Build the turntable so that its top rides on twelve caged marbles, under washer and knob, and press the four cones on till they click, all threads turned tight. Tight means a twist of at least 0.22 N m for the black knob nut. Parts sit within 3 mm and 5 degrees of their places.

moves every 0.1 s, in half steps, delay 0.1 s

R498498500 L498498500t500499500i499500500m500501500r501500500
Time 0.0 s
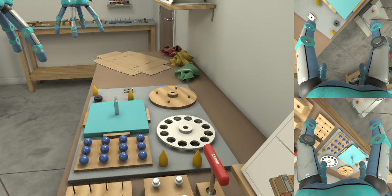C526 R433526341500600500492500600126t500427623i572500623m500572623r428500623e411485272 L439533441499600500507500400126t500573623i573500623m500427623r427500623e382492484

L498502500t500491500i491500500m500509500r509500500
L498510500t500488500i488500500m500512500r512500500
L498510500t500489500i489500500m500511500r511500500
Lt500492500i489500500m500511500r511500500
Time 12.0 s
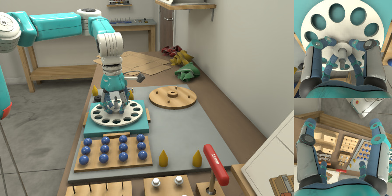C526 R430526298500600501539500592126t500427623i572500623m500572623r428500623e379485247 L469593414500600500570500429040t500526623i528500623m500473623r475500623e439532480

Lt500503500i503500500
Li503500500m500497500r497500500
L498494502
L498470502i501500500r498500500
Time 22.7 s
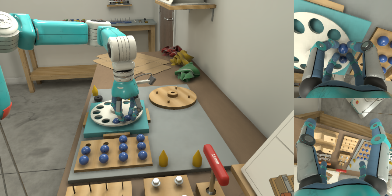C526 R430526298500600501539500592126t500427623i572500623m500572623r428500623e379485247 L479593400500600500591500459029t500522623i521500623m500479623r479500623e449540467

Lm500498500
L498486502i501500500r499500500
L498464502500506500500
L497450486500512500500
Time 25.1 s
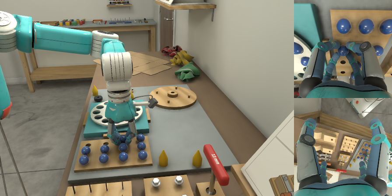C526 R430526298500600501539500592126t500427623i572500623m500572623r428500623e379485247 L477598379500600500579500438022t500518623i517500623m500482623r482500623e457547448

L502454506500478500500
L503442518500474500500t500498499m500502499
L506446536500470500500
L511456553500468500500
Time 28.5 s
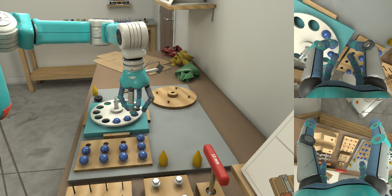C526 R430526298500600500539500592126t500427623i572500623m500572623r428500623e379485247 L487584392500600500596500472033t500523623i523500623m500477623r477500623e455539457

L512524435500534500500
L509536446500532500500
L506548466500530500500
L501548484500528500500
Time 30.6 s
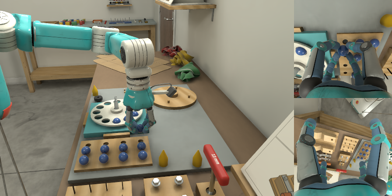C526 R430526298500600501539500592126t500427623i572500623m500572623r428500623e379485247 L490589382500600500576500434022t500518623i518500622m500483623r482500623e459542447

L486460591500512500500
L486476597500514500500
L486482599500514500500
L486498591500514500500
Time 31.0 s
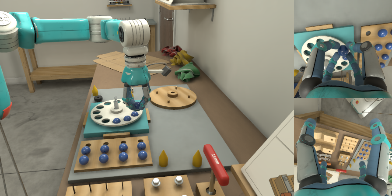C526 R430526298500600501539500592126t500427623i572500623m500572623r428500623e379485247 L487581405500600500568500426022t500518623i518500622m500483623r482500623e450534467

L489528575500514500500
L493548550500512500500
L497552522502510500500
L498538506502506500500
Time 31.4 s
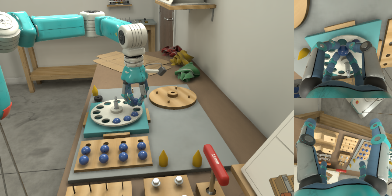C526 R430526298500600501539500592126t500427623i572500623m500572623r428500623e379485247 L485589416500600500561500421022t500518623i518500622m500483623r482500623e444533475

L498518500
hold
L500496500
L500496500
Lt500499499i499500500m500502499r502500499
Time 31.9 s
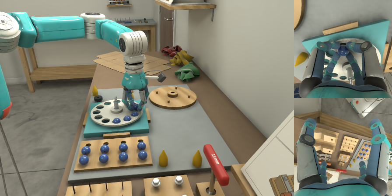C526 R430526298500600501539500592126t500427623i572500623m500572623r428500623e379485247 L485593416500600500560500420022t500518623i518500622m500483623r482500623e443535475

Lt500499500i499500500m500501500r501500500
Lt500502500i502500500m500499500r498500500
Lt500503500i503500500m500497500r497500500
Lt500503500i503500500m500497500r497500500
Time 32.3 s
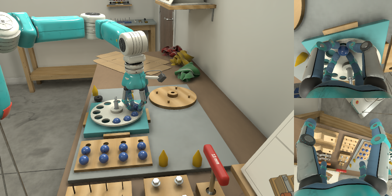C526 R430526298500600501539500592126t500427623i572500623m500572623r428500623e379485247 L485593416500600500560500420025t500520623i519500622m500481623r480500623e443535475

Lm500496500r497500500
Lt500502500i502500500
Li502500501r498500500
L498482500
L498454500498496500500m500499500
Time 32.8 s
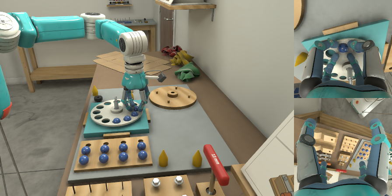C526 R430526298500600501539500592126t500427623i572500623m500572623r428500623e379485247 L485592416500600500560500420031t500523623i522500622m500478623r478500623e443535475

L493432492498494500500
L482424475500492500500
L467442452500492500500
L455476427500490500500
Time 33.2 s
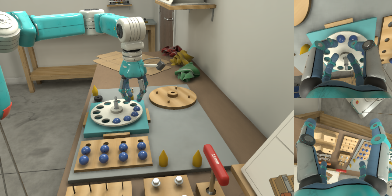C526 R430526298500600500539500592126t500427623i572500623m500572623r428500623e379485247 L484580414500600500563500422032t500523623i523500623m500477623r477500623e444530474

L445504414500490502500
L444514412500490502500
L444518410500490500500
L444518412500490500500e536526432
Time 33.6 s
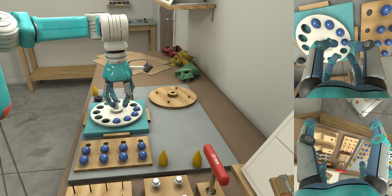C526 R430526298500600500539500592126t500427623i572500623m500572623r428500623e379485247 L472580394500600500569500428032t500523623i523500623m500477623r477500623e453536462

L442518410500490500500
L442518410500490500500
L445528418500490500500
L454546429500490500500
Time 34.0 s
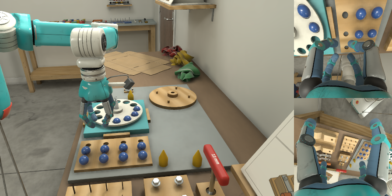C526 R430526298500600500539500592126t500427623i572500623m500572623r428500623e379485247 L461584377500600500574500432032t500523623i523500623m500477623r477500623e459540449

L467558450498492500500
L483558479498494500500
L494540498500494500500
L498518502
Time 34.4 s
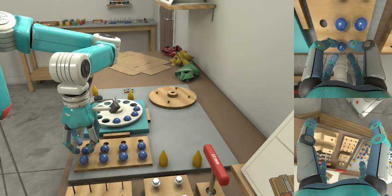C526 R430526298500600501539500592126t500427623i572500623m500572623r428500623e379485247 L454595366500600500578500437032t500523623i523500623m500477623r477500623e460549438

L500502500
hold
hold
Lt500496500i495500500m500505500r505500500
hold
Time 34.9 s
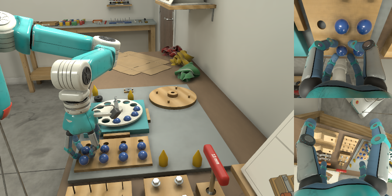C526 R430526298500600501539500592126t500427623i572500623m500572623r428500623e379485247 L454598366500600500579500438032t500523623i523500623m500477623r477500623e460550438

Lt500496501i495500500m500505500r505500500
Lt500496501i496500500m500501500r504500500
Lt500498499i495500498m500505498r504500498
Li495500497
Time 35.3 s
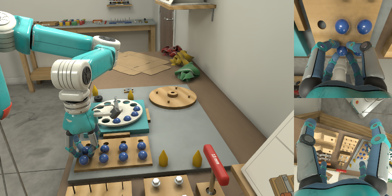C526 R430526298500600501539500592126t500427623i572500623m500572623r428500623e379485247 L454598366500600500579500438024t500518623i519500624m500480624r482500623e460550438

L498482500
L498454500498498500500
L505434514498494500500
L518428539500492500500
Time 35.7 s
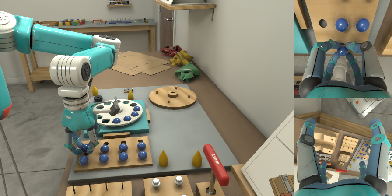C526 R430526298500600501539500592126t500427623i572500623m500572623r428500623e379485247 L454594366500600500579500439023t500518622i518500623m500481623r483500622e460548438

L530438566500492500500
L539456583500492500500
L542470593500492500500
L542478593500492500500
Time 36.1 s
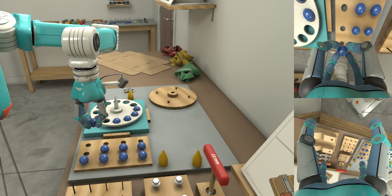C526 R430526298500600501539500592126t500427623i572500623m500572623r428500623e379485247 L460581379500600499583500444023t500518622i518500623m500481623r483500622e458540450

L544480595502492500500
L544478595502492500500
L544478593500492500500
L544478595500490500500
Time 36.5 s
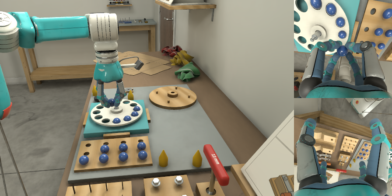C526 R430526298500600501539500592126t500427623i572500623m500572623r428500623e379485247 L470577399500600500586500449023t500518622i518500623m500481623r483500622e449532468

L542486595500490498500
L542496593500492498500
L535526574500492500500
L520566539502492500500
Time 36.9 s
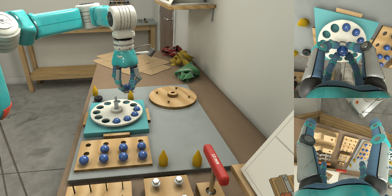C526 R430526298500600501539500592126t500427623i572500623m500572623r428500623e379485247 L479575419500600500589500455023t500518622i518500623m500481623r483500622e439525479

L505584512502494500500
L500572502500494498500
L498544500500496498500
L496516500
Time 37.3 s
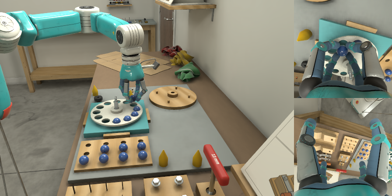C526 R430526298500600501539500592126t500427623i572500623m500572623r428500623e379485247 L482590424500600500591500460023t500518622i518500623m500481623r483500622e437530481

L498502500
hold
hold
Lt500501500i497500499r502500499
Lt500503500i500500499m500500499r499500500
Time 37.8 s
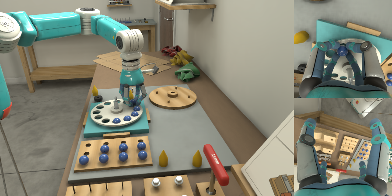C526 R430526298500600501539500592126t500427623i572500623m500572623r428500623e379485247 L482593424500600500592500460023t500518622i518500623m500481623r483500622e438531481

Lt500505501i504500500m500497500r495500501
Li505500500m500496500r495500501
Lt500503501i504500501m500496501r495500501
Lr497500500
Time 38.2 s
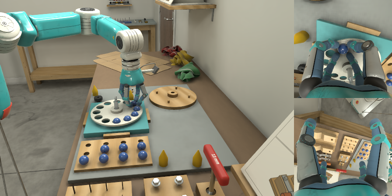C526 R430526298500600501539500592126t500427623i572500623m500572623r428500623e379485247 L482593424500600500592500460030t500522623i522500623m500479623r479500623e438531481

L498482500r499500500
L498452500500504500500
L496426496500506500500
L495410486500508500500
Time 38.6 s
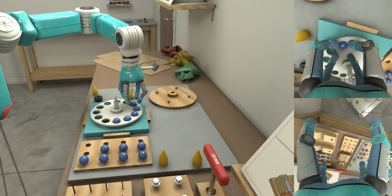C526 R430526298500600500539500592126t500427623i572500623m500572623r428500623e379485247 L482588424500600500591500459033t500523623i523500623m500477623r477500623e437529481

L487424459500508500500
L477468424500508500500
L472504402500510502500
L471518396500510502500
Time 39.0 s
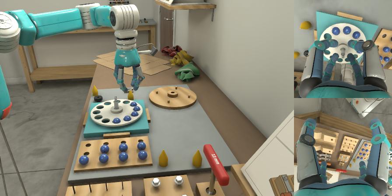C526 R429526298500600500539500592126t500427623i572500623m500572623r428500623e379485247 L479575415501600500589500454033t500523623i523500623m500477623r477500623e442527477

L469524396500510500500
L469524396498510498500
L469524396498510500500
L469524398500510500500
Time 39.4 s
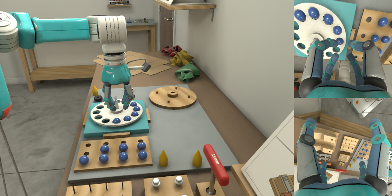C526 R430526298500600500539500592126t500427623i572500623m500572623r428500623e379485247 L473580392500600500585500447033t500523623i523500623m500477623r477500623e453536461

L470536404500510500500
L475552414500508500500
L482560441500508500500
L490560473498506500500
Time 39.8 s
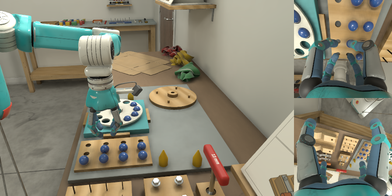C526 R430526298500600500539500592126t500427623i572500623m500572623r428500623e379485247 L466590370500600500580500440033t500523623i523500623m500477623r477500623e460547440

L496544496498504500500
L498518502
hold
hold
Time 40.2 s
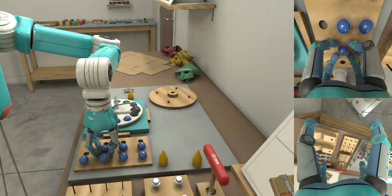C526 R430526298500600500539500592126t500427623i572500623m500572623r428500623e379485247 L466598368500600500579500438033t500523623i523500623m500477623r477500623e459550440

hold
Lt500495500i495500500m500506500r505500500
hold
Lt500494500i495500500m500506500r505500500
Lt500498499i497500499m500504499r503500499
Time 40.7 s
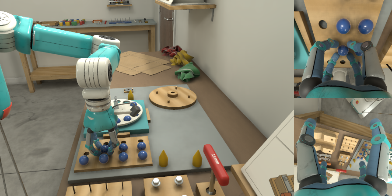C526 R430526298500600501539500592126t500427623i572500623m500572623r428500623e379485247 L466598368500600500579500438026t500520623i520500623m500480624r480500623e459550440

Lt500496498i495500498m500506497r505500498
hold
L498482502500496500500i495500498m500506497
L498456502500490500500t500496499m500505498
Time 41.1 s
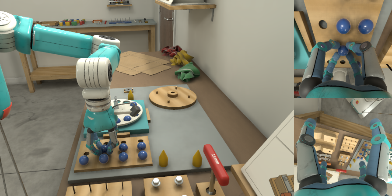C526 R430526298500600501539500592126t500427623i572500623m500572623r428500623e379485247 L466598368500600500579500438022t500518623i518500623m500483623r482500623e459550440

L503436518500484500500
L507430551500482500500
L509438579500478500500
L510454595500476500500
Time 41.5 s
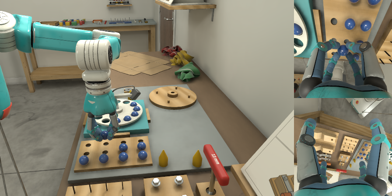C526 R430526298500600501539500592126t500427623i572500623m500572623r428500623e379485247 L467585375500600500586500449021t500518623i518500623m500483623r482500623e458542449

L514466599500476500500
L516468601500474500500
L514468601500474500500
L511468603500474500500e443446580
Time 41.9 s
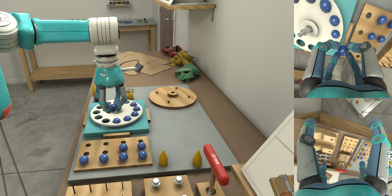C526 R430526298500600501539500592126t500427623i572500623m500572623r428500623e379485247 L470578394500600499593500464021t500518623i518500623m500483623r482500623e452536464

L512470601500474500500
L514470601502472500500
L514486597502474500500
L512510589500474500500
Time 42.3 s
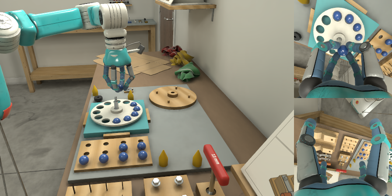C526 R430526298500600501539500592126t500427623i572500623m500572623r428500623e379485247 L474572419500600500599500486021t500518623i518500623m500483623r482500623e435521482

L510544565500476500500
L504578530502478500500
L501586508502480500500
L500572500500482500500
